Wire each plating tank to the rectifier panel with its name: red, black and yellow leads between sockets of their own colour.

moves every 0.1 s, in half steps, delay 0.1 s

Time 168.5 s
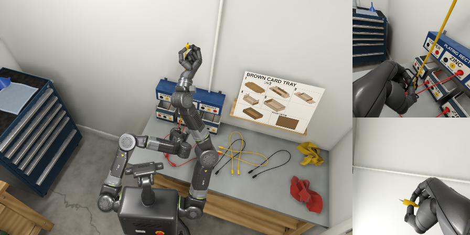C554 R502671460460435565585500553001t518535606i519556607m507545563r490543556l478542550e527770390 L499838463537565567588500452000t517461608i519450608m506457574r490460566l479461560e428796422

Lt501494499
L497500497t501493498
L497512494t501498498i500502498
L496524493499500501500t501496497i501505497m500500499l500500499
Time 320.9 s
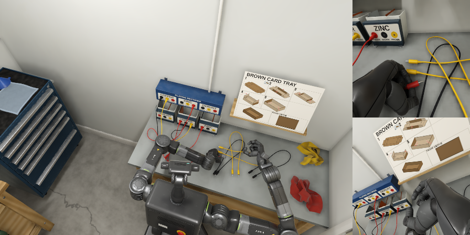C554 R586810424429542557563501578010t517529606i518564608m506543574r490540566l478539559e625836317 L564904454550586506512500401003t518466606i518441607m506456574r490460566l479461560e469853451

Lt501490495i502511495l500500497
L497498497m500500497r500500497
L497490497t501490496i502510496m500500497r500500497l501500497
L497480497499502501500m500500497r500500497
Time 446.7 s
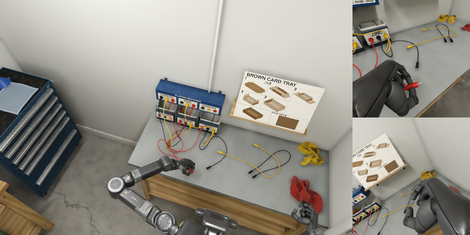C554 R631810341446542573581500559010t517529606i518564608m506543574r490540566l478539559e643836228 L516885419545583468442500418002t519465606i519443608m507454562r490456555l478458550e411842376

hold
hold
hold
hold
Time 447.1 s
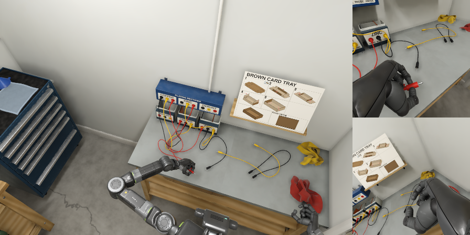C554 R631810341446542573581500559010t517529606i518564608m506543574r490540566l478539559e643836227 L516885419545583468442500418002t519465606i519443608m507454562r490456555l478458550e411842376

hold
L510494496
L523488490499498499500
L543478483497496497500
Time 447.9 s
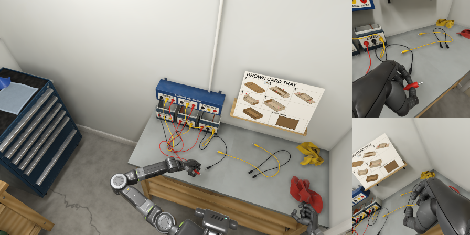C554 R631810341446542573581501559010t517529606i518564608m506543574r490540566l478539559e643836227 L526880415548581468444500417002t519465606i519443608m507454562r490456555l478458550e415840382

L568460471496494493500
L567458472496494493500
L562458474495496491500
L558456475495496491500e542474535
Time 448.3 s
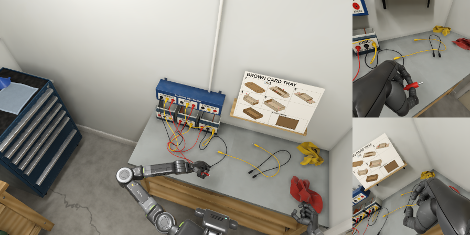C554 R631810341446542573581501559010t517529606i518564608m506543574r490540566l478539559e643836227 L540873409553578467448500415002t519465606i519443608m507454562r490456555l478458550e423837390

L557454476495496491500
L552450477496494493500
L549450477495494491500
L548448479495496491500
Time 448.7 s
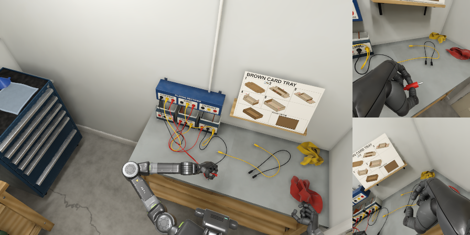C554 R632810341446542573581501559010t517529606i518564608m506543574r490540566l478539559e643836227 L551864404558574467450500413002t519465606i519443608m507454562r490456555l478458550e431833397

L546448480495496491500
L544446480495496491500
L544446480496496490500
L542446481496496490500
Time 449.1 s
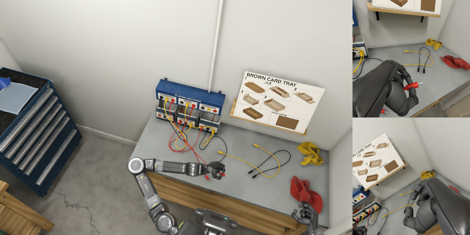C554 R632810341446542573581501559010t517529606i518564608m506543574r490540566l478539559e643836227 L560854400563570466453500412002t519465606i519443608m507454562r490456555l478458550e440828401

L539450481496496493500t500492496i501508496m500501501r500501500l500500501e539472513
L532460485497498494500e535472509
L523468487497498494500
L513482494
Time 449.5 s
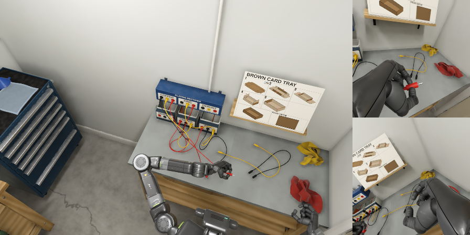C554 R632810341446542573581501559010t517529606i518564608m506543574r490540566l478539559e643836227 L568845397567566466455500411001t518465606i519443608m507455563r490457555l478458551e447823404

L503492497
hold
hold
hold
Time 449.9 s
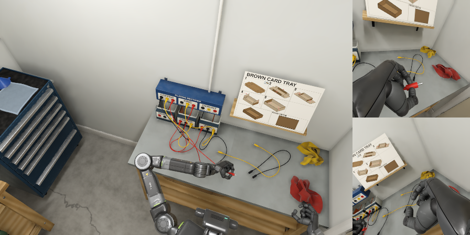C554 R632810341446542573581501559010t517529606i518564608m506543574r490540566l478539559e643836227 L570842396569564466455500410001t518465606i519443608m507455563r490457555l478458551e449822404

hold
L496498498
L495498497
hold
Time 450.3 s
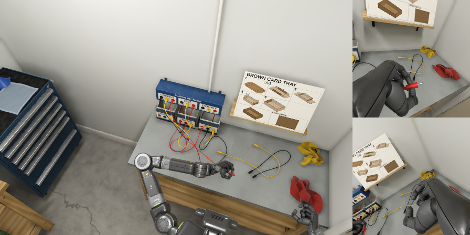C554 R632810341446542573581501559010t517529606i518564608m506543574r490540566l478539559e643836227 L570843396569564466455500411001t518465606i519443608m507455563r490457555l478458551e449822404

hold
hold
L507486496499500499500
L516470494499500496500
L525452491497498494500
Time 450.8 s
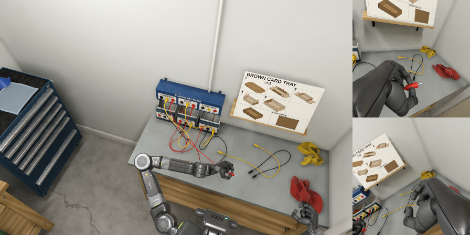C554 R632810341446542573581501559010t517529606i518564608m506543574r490540566l478539559e643836227 L570842396569564466455500410001t518465606i519443608m507455563r490457555l478458551e449822404

L529442490496498493500
L533434489495498491500
L535432488496498490500e534468502
L535434488496498490500e535468501
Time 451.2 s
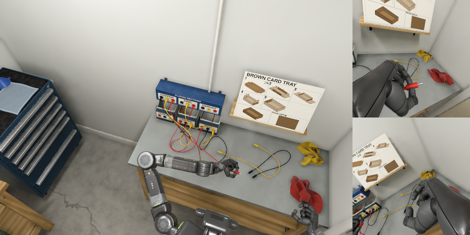C554 R632810341446542573581501559010t517529606i518564608m506543574r490540566l478539559e643836227 L576832394572560465456500410001t518465606i519443608m507455563r490457555l478458551e454818405

L533434486496498490500e534468499
L533434489496498490500e538470498
L532434488496498490500e537470496
L533434489496498490500e537472496
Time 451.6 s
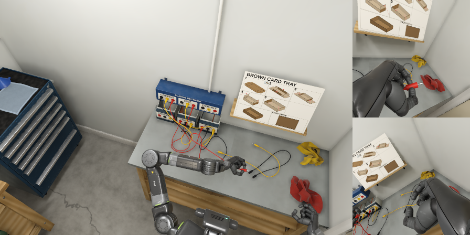C554 R632810341446542573581501559010t517529606i518564608m506543574r490540566l478539559e643836227 L583819392576554464457500410001t518465606i519443608m507455563r490457555l478458551e461812405

L533432489496498490500e537474496
L533434489495498491500e539474495
L532434488493498490500e536472492
L532434488496498490500e536468489
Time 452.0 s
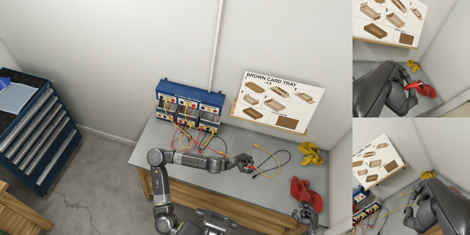C554 R632810341446542573581501559010t517529606i518564608m506543574r490540566l478539559e643837227 L590806389579549464458500409001t518465606i519443608m507455563r490457555l478458551e469807404

L532434488496498490500
L532432488496498490500
L530438489496498490500
L525446491498498491500
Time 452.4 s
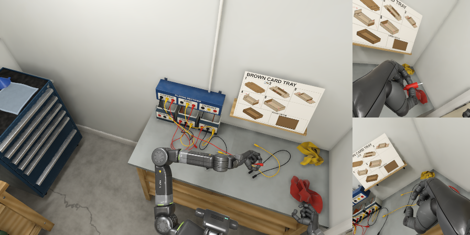C554 R632810341446542573581501559010t517529606i518564608m506543574r490540566l478539559e643836227 L597793387583542463459500409001t518465606i519443608m507455563r490457555l478458551e476801402

L519456494498500491500t501490495i502509495
L509472495t501488494i502511494
L501488499499500499500t501487493i502512493
Lt502485492i503514492
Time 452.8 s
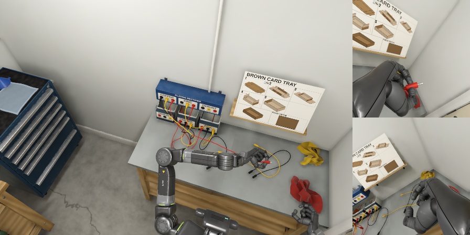C554 R632810341446542573581501559010t517529606i518564608m506543574r490540566l478539559e643836227 L602785386585538463460500409001t518465606i518443608m507455563r490457555l478458551e481798401

Lt502484491i502515491
Lt503483490i499515490
hold
hold
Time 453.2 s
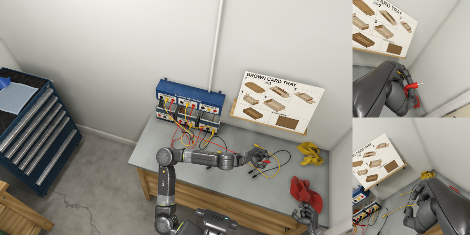C554 R632810341446542573581501559010t517529606i518564608m506543574r490540566l478539559e643836227 L602784386585538463460500408000t516465606i520444608m507455563r490457555l478458551e481798401

hold
hold
hold
hold
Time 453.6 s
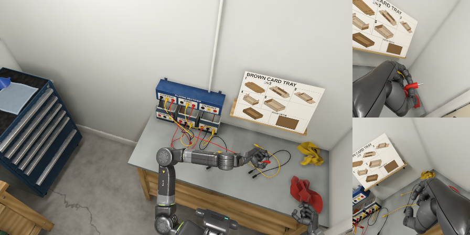C554 R632810341446542573581501559010t517529606i518564608m506543574r490540566l478539559e643836227 L602784386585538463460500408000t516465606i520444608m507455563r490457555l478458551e481798401

hold
hold
hold
hold
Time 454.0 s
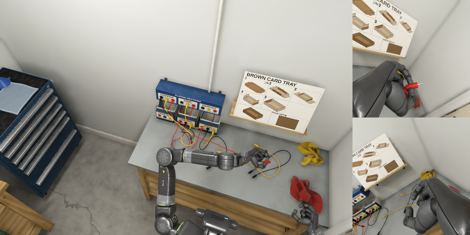C554 R632810341446542573581501559010t517529606i518564608m506543574r490540566l478539559e643836227 L602784386585538463460500408000t516465606i520444608m507455563r490457555l478458551e481798401

hold
hold
hold
hold
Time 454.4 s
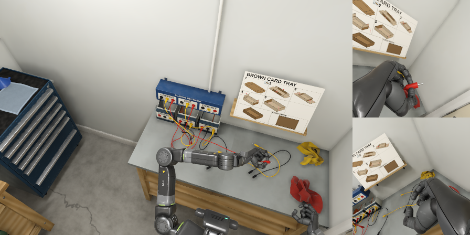C554 R632810341446542573581501559010t517529606i518564608m506543574r490540566l478539559e643836227 L602784386585538463460500408000t516465606i520444608m507455563r490457555l478458551e481798401

hold
hold
hold
hold
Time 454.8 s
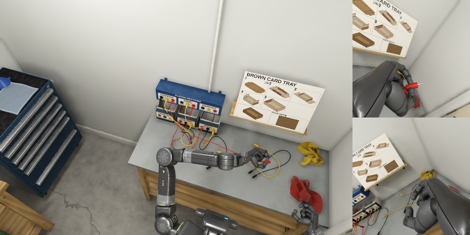C554 R632810341446542573581501559010t517529606i518564608m506543574r490540566l478539559e643836227 L602784386585538463460500408000t516465606i520444608m507455563r490457555l478458551e481798401

hold
hold
hold
hold
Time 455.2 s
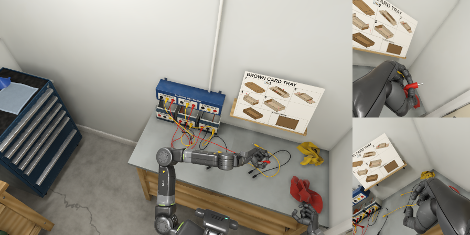C554 R632810341446542573581501559010t517529606i518564608m506543574r490540566l478539559e643836227 L602784386585538463460500408000t516465606i520444608m507455563r490457555l478458551e481798401

hold
hold
hold
hold
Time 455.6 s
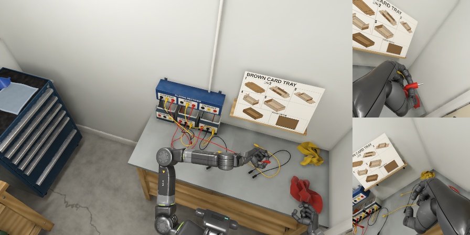C554 R632810341446542573581501559010t517529606i518564608m506543574r490540566l478539559e643836227 L602784386585538463460500408000t516465606i520444608m507455563r490457555l478458551e481798401

hold
hold
hold
hold
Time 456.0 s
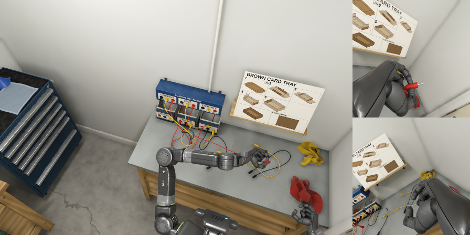C554 R632810341446542573581501559010t517529606i518564608m506543574r490540566l478539559e643836227 L602784386585538463460500408000t516465606i520444608m507455563r490457555l478458551e481798401

hold
hold
hold
hold
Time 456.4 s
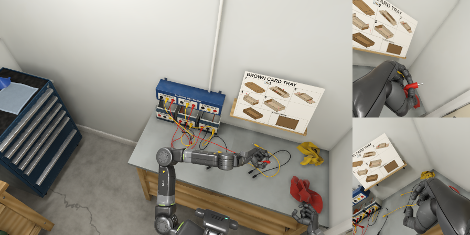C554 R632810341446542573581501559010t517529606i518564608m506543574r490540566l478539559e643836227 L602784386585538463460500408000t516465606i520444608m507455563r490457555l478458551e481798401

hold
L500482497500498497500
L502466496499498496500
L506446495497498494500e512476484
L507438496497498494500
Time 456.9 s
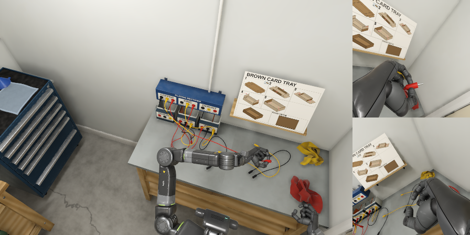C554 R632810341446542573581501559010t517529606i518564608m506543574r490540566l478539559e643836227 L602781385586536463461500408000t516465606i520444608m507455563r490457555l478458551e482797400

L509434495498496491500
L506434495498496491500
L506432495496496493500
L507432496496496493500
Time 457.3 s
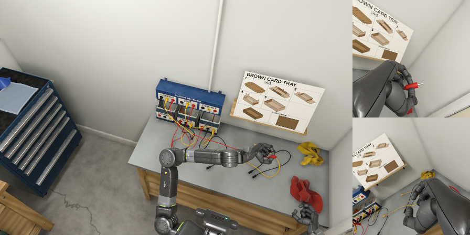C554 R632810341446542573581501559010t517529606i518564608m506543574r490540566l478539559e643836227 L605768384588531465463500407000t516465606i520444608m507455563r490457555l478458551e486792397

L509432495498496491500e524472476
L509434495498496491500e523472474
L509434495498496491500e524474473
L509434495e528476472
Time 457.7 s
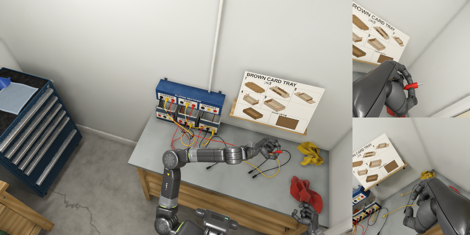C554 R632810341446542573581501559010t517529606i518564608m506543574r490540566l478539559e643836227 L607755384590527466465500406000t516465606i520444608m507455563r490457555l478458551e490787392

L507432496499496493500e530476470
L507432496498496491500e529476469
L509434495498496491500
L509434495496496493500
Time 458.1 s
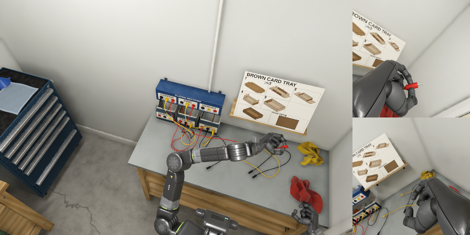C554 R632810341446542573581501559010t517529606i518564608m506543574r490540566l478539559e643836227 L609743383592522468467500406000t516465606i520444608m507455563r490457555l478458551e495783387

L506442495496498493500
L504454496497498494500
L500472497
L497486500500498497500
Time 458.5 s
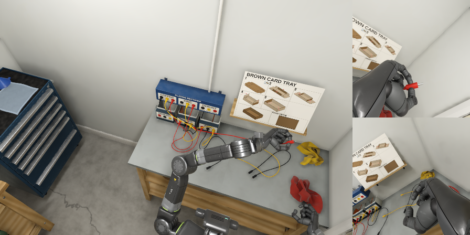C554 R632810341446542573581501559010t517529606i518564608m506543574r490540566l478539559e643836227 L611732382593518469468500405000t516465606i520444608m507455563r490457555l478458551e501779381

hold
hold
hold
hold
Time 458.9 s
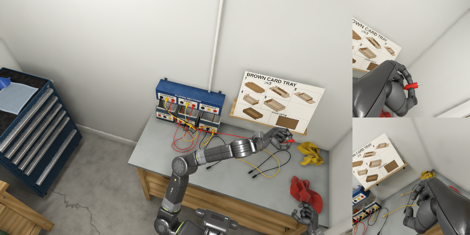C554 R632810341446542573581501559010t517529606i518564608m506543574r490540566l478539559e643836227 L611731382594517469469500405000t516465606i520444608m507455563r490457555l478458551e502779380

hold
hold
hold
hold
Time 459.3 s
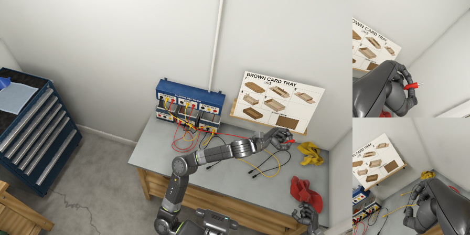C554 R632810341446542573581501559010t517529606i518564608m506543574r490540566l478539559e643836227 L611731382594517469469500405000t516465606i520444608m507455563r490457555l478458551e502779380

hold
hold
hold
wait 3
L503488495
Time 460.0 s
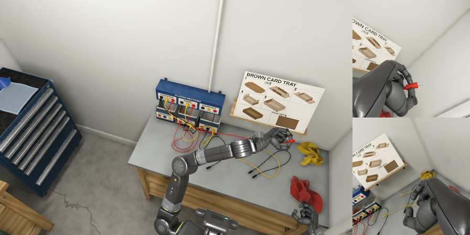C554 R632810341446542573581501559010t517529606i518564608m506543574r490540566l478539559e643836227 L611731382594517469469500405000t516465606i520444608m507455563r490457555l478458551e502779380

L509478489
L515468484499498499500
L517462482
L518458481500498497500
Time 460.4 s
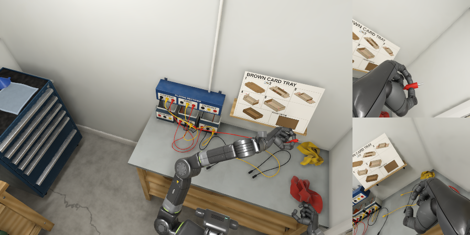C554 R632810341446542573581501559010t517529606i518564608m506543574r490540566l478539559e643836227 L614728381594517470469500405000t516465606i520444608m507455563r490457555l478458551e505778376

L519458483500498497500e543482437
L521458481499498496500e547482423
L520458480e559488410
L515464481500498497500e565496404
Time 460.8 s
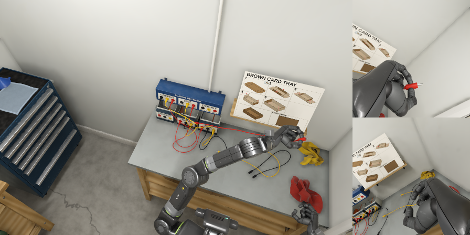C554 R632810341446542573581501559010t517529606i518564608m506543574r490540566l478539559e643836227 L618720378594515470470500405000t516465606i520444608m507455563r490457555l478458551e513774365

L508480490e559504413
L500492500t503487493i501512493e536504444
Lt502491496i500508496m500499499r500499500l501500499e517504474
Lt502492496
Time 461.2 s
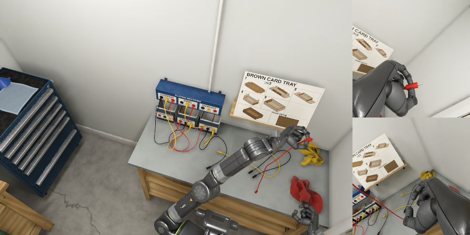C554 R632810341446542573581501559010t517529606i518564608m506543574r490540566l478539559e643836227 L621716375595515471471500404001t517465606i520444608m507455563r490457555l478458551e524774349

Ll501500500
hold
hold
hold
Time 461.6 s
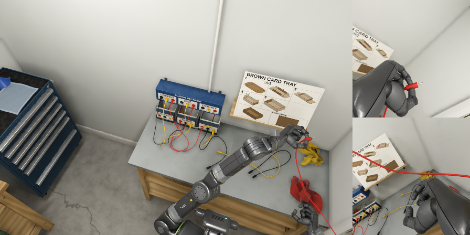C554 R632810341446542573581501559010t517529606i518564608m506543574r490540566l478539559e643836227 L620716376595514471471500404002t517466606i519444608m507454562r490456556l478458551e524774348

L494498500
hold
hold
hold
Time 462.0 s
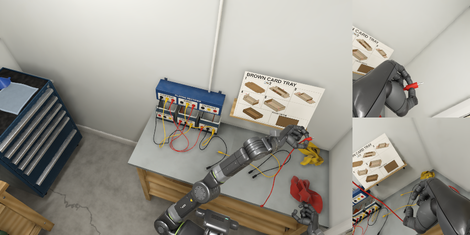C554 R632810341446542573581501559010t517529606i518564608m506543574r490540566l478539559e643836227 L620716376595514471471500404002t517466606i519444608m507454562r490456556l478458551e524774348

hold
hold
hold
hold
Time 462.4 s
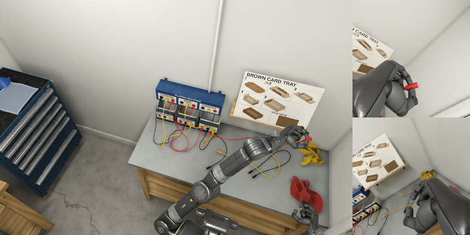C554 R632810341446542573581501559010t517529606i518564608m506543574r490540566l478539559e643836227 L620716376595514471471500404002t517466606i519444608m507454562r490456556l478458551e524774348

hold
hold
hold
Lt500491496m500501501
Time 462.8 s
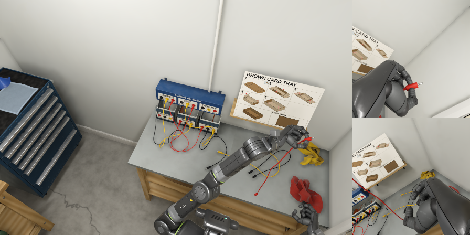C554 R632810341446542573581501559010t517529606i518564608m506543574r490540566l478539559e643836227 L620716376595514471471500404002t517466606i519444608m507454562r490456556l478458551e524774348

hold
hold
hold
hold
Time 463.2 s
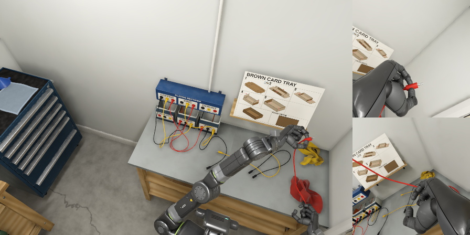C554 R632810341446542573581501559010t517529606i518564608m506543574r490540566l478539559e643836227 L620716376595514471471500404001t516465607i519444608m507455563r490456556l478458551e524774348

hold
hold
hold
hold
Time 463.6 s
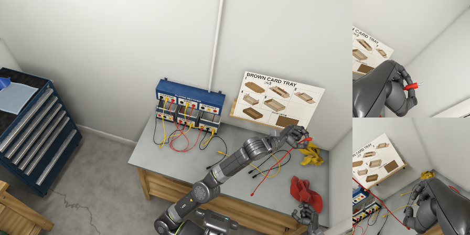C554 R632810341446542573581501559010t517529606i518564608m506543574r490540566l478539559e643836227 L620716376595514471471500404001t516465607i518444608m507455563r490456556l478458551e524774348

hold
hold
hold
hold
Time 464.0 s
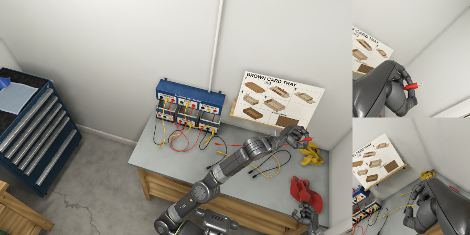C554 R632810341446542573581501559010t517529606i518564608m506543574r490540566l478539559e643836227 L620716376595514471471500404001t516465607i518444608m507455563r490456556l478458551e524774348

hold
hold
hold
hold
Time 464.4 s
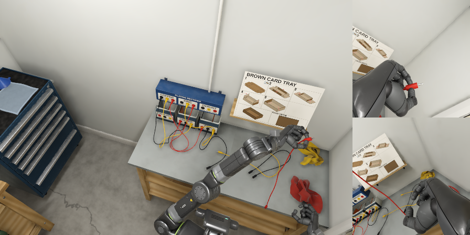C554 R632810341446542573581501559010t517529606i518564608m506543574r490540566l478539559e643836227 L620716376595514471471500404001t516465607i518444608m507455563r490456556l478458551e524774348

hold
hold
hold
hold
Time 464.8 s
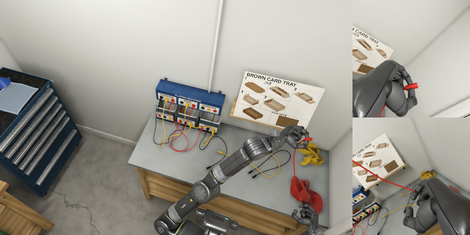C554 R632810341446542573581501559010t517529606i518564608m506543574r490540566l478539559e643836227 L620716376595514471471500404001t516465607i518444608m507455563r490456556l478458551e524774348

hold
hold
hold
hold
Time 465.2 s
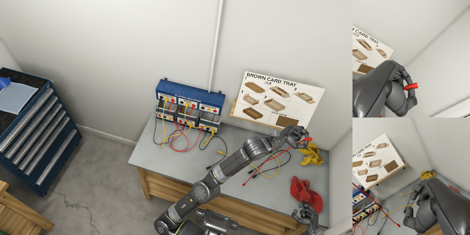C554 R632810341446542573581501559010t517529606i518564608m506543574r490540566l478539559e643836227 L620716376595514471471500404001t516465607i518444608m507455563r490456556l478458551e524774348

hold
hold
hold
hold
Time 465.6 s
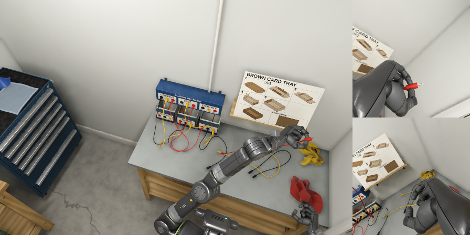C554 R632810341446542573581501559010t517529606i518564608m506543574r490540566l478539559e643836227 L620716376595514471471500404001t516465607i518444608m507455563r490456556l478458551e524774348

Lt500492496i502509495
hold
hold
hold
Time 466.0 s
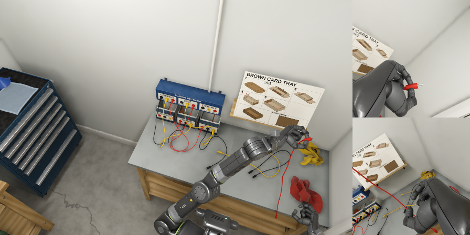C554 R632810341446542573581501559010t517529606i518564608m506543574r490540566l478539559e643836227 L620716376595514471471500404001t515466606i519444608m507455563r490456556l478458551e524774348

hold
hold
hold
hold
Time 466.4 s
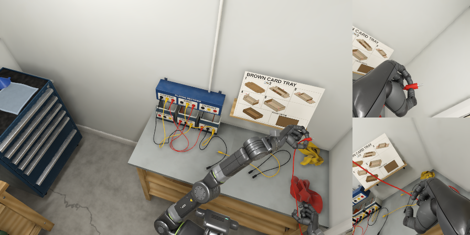C554 R632810341446542573581501559010t517529606i518564608m506543574r490540566l478539559e643836227 L620716376595514471471500404001t515466606i519444608m507455563r490456556l478458551e524774348

hold
hold
hold
hold
